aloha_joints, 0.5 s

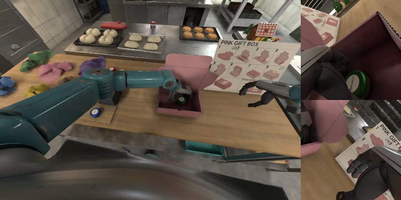R joints 74 87 -76 120 73 -44 19, 453 -359 173, 8 3 -100, 94 34 9, 44, tips 15 17 124, 21 76 125, 4 76 125. L joints 72 5 -92 67 72 -36 -4, 504 -114 22, 3 -8 -100, -39 92 -9, 85, tips 15 5 125, 22 -95 126, 4 -95 125. Torso joints 348. Base. Camera 124 14 541, 54 11 -83, 19 -98 0
[1.258, 0.081, -1.607, 1.166, 1.262, -0.621, -0.064, 0.89, 0.015, 0.005, 0.125, 0.022, -0.095, 0.126, 0.004, -0.095, 0.125, 1.288, 1.523, -1.319, 2.094, 1.272, -0.763, 0.330, 0.46, 0.015, 0.017, 0.124, 0.021, 0.076, 0.125, 0.004, 0.076, 0.125, 0.348, 0.000, 0.000, 0.000]

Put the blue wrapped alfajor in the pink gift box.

[1.316, 0.110, -1.580, 1.254, 1.254, -0.686, -0.001, 0.87, 0.015, 0.002, 0.125, 0.022, -0.096, 0.126, 0.004, -0.096, 0.125, 1.288, 1.523, -1.319, 2.094, 1.271, -0.763, 0.330, 0.46, 0.015, 0.018, 0.124, 0.021, 0.076, 0.125, 0.004, 0.076, 0.125, 0.348, 0.000, 0.000, 0.000]
